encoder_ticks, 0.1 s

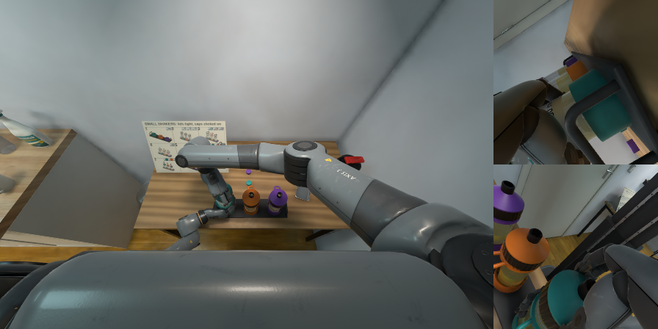R joints 64 -2 -82 64 92 -100 -131, 382 101 1006, 0 1 -100, -87 -50 0, 69, tips 17 2 124, 27 89 125, 6 87 124, -14 43 57. L joints -7 23 -43 57 -20 52 -63, 407 89 872, 92 -38 -13, 38 92 0, 24, tips 18 -23 121, 25 -68 123, 6 -59 121, -14 -67 120. Torso joints 910. Base. Head 0 58. Camera 119 0 1650, 53 0 -85, 0 -100 0
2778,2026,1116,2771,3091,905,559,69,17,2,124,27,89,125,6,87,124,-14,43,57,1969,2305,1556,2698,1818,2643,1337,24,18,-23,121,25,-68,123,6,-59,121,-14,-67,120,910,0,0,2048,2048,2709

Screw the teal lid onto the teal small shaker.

2785,2010,1095,2743,3117,918,544,55,18,32,122,27,75,125,5,70,120,-13,43,56,1967,2305,1556,2699,1818,2643,1338,9,22,-61,108,23,-45,117,6,-57,121,-15,-63,120,910,0,0,2048,2048,2709
